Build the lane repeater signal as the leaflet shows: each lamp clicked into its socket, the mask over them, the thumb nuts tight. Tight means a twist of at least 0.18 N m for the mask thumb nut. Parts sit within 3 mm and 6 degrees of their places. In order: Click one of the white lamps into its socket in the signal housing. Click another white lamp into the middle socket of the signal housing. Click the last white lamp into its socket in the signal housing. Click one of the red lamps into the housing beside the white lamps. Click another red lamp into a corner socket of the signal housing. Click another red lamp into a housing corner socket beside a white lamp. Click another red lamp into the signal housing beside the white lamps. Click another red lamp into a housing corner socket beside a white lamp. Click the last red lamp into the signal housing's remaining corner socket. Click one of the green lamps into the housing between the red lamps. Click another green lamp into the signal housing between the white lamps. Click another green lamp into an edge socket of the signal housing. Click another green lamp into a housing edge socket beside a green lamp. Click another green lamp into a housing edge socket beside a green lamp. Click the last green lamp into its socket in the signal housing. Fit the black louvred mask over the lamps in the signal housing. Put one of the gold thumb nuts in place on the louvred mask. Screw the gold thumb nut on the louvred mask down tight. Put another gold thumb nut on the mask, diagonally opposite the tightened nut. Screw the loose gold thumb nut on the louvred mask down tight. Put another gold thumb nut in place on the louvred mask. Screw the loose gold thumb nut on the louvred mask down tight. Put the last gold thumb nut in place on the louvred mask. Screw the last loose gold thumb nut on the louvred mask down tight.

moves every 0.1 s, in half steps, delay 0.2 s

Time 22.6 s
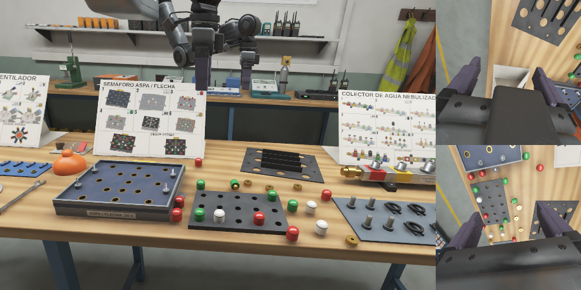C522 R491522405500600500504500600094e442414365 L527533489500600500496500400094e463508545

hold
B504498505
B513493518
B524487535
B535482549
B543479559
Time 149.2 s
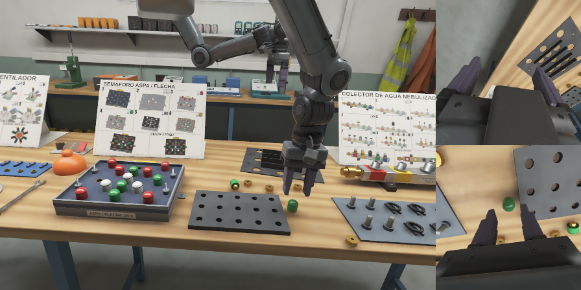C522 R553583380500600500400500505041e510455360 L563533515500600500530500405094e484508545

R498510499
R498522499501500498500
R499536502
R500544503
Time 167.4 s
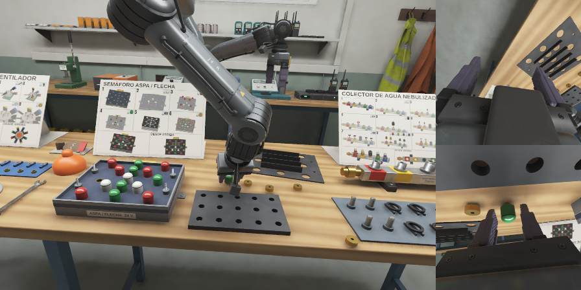C522 R511592411493583555401500487041e464482367 L563533515500600500530500405094e484508545

R499488494465500495500
R501490496465500495500
R502490494467500496500
R501490493467500496500
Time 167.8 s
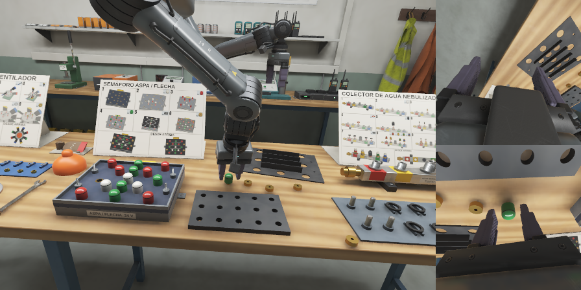C522 R512589410497595531401500488041e460478365 L563533515500600500530500405094e484508545

R499488494465500495500
R500486497467500496500
R502486501474502497500
R499482514486510499500e494514511
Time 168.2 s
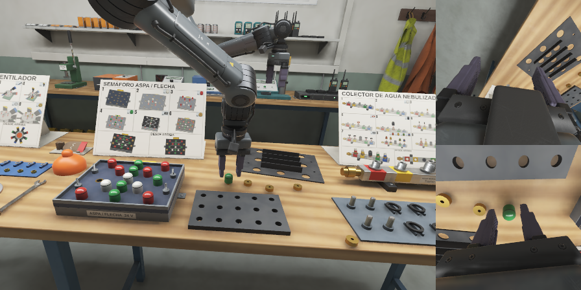C522 R512586409500600504401500488041e460478365 L563533515500600500530500405094e484508545

R496480525496516499500e489516514
R496488520500510500500
hold
hold
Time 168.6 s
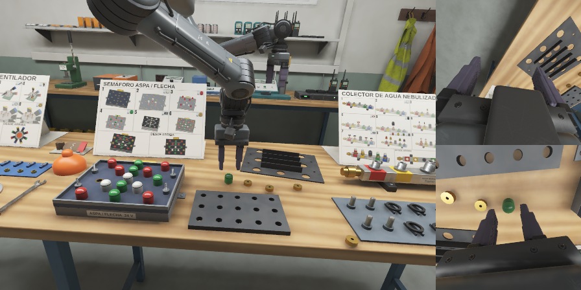C522 R511583413500600500400500496041e459480367 L563533515500600500530500405094e484508545

hold
hold
hold
R502510501
R502522501
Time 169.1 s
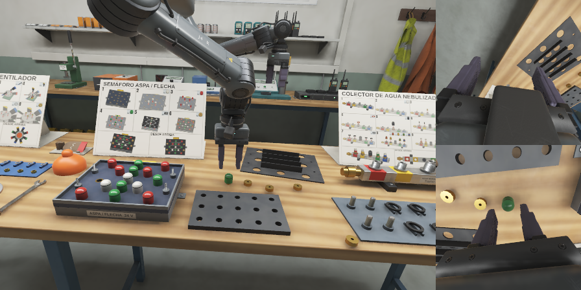C522 R511583413500600500400500496041e459480367 L563533515500600500530500405094e484508545

R500536503500502500500
R500544500
R500540500
R501528498
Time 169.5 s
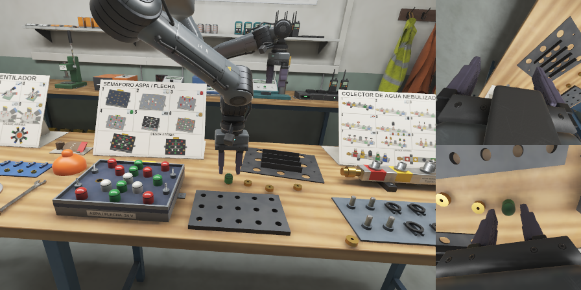C522 R511590413500600500400500497041e459484369 L563533515500600500530500405094e484508545

R500514500
hold
R500500500
R501500498500500500460
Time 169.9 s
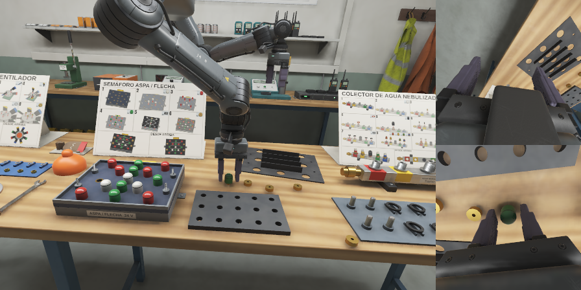C522 R511594413500600500400500497041e459486370 L563533515500600500530500405094e484508545

hold
R500500500
hold
hold
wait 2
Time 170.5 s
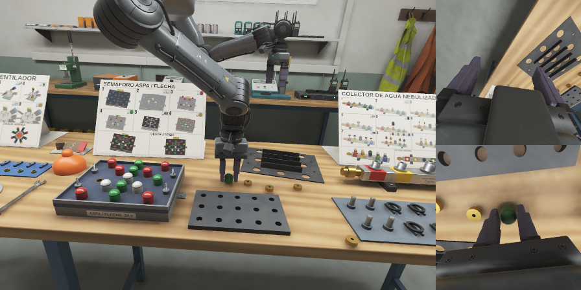C522 R511594413500600500400500497024e459486370 L563533515500600500530500405094e484508545

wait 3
Re512494494
Re536482480
Re554474472
Re559472471
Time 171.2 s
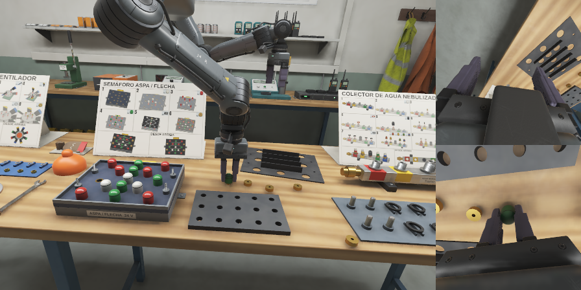C522 R511594413500600500400500497024e462484368 L563533515500600500530500405094e484508545

R500500500e559472475
Re559474481
Re555476486
Re553476489
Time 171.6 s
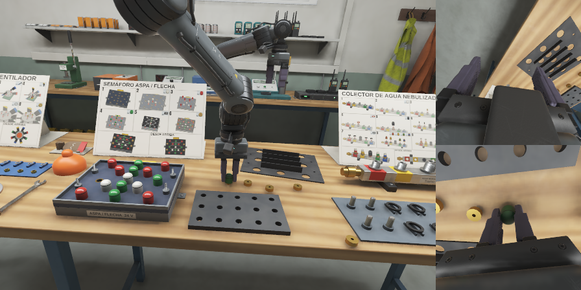C522 R512594413500600500400500497024e475478363 L563533515500600500530500405094e484508545

R499490502e547474489
R499466502
R496440499
R487420494
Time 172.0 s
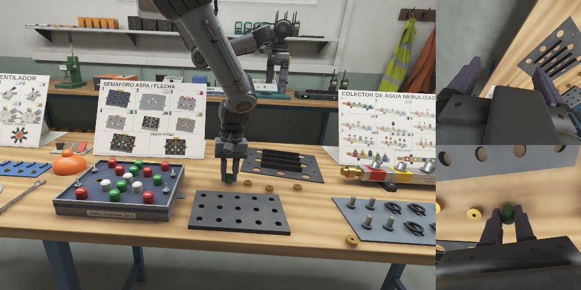C522 R512592413500600500400500497024e485471360 L563533515500600500530500405094e484508545

R465422492e556404478
R434446490e558410488
R408470487502502501500e549428496
R400486484500504500500e528458500
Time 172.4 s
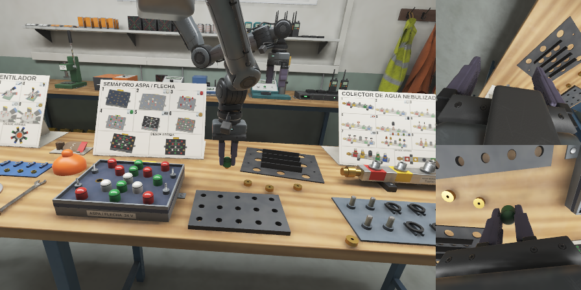C522 R506576412500600500400500497024e496452355 L563533515500600500530500405094e484508545

R400494481500504500500e504482498
R399498482e483500496
R397500484500502500500e473514496
R397500484e463522495
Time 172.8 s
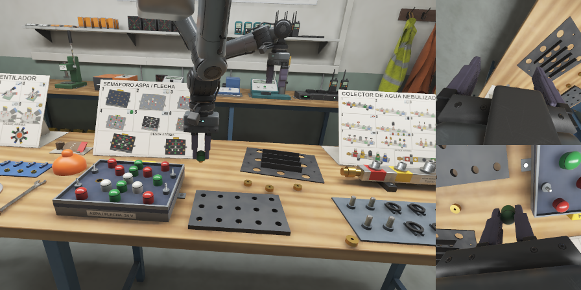C522 R484574408499600500400499499024e498447355 L563533515500600500530500405094e484508545

R400500484500504497500e454528496
R397500481e448530497
R399500482500502500500e449530500
R397500481500504500500e448530501
